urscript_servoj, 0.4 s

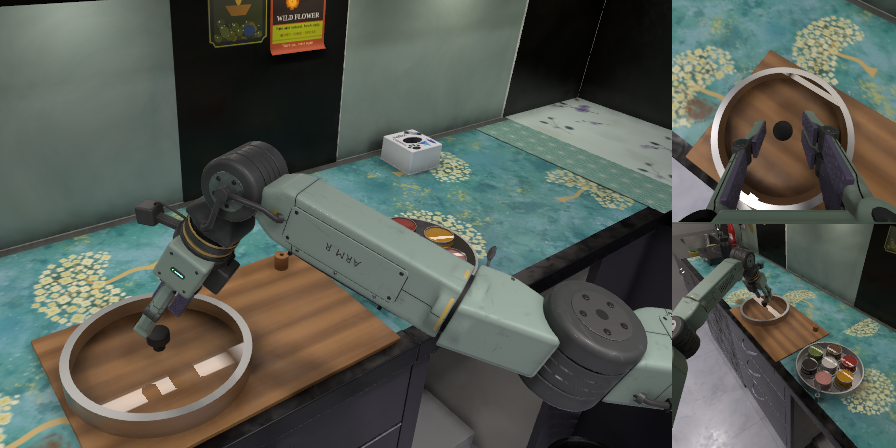R joints -59 100 79 39 96 75 -8, 864 487 941, 44 22 -87, 45 -89 0, 46. Torso joints 579. Camera 310 769 1440, 59 -63 -51, -70 -71 7
servoj([-1.0322, 1.7405, 1.3760, 0.6874, 1.6770, 1.3096, -0.1315])
rq_move(158)
set_torso([0.579])

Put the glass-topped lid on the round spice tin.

servoj([-1.0496, 1.7184, 1.3844, 0.7249, 1.6854, 1.2903, -0.1510])
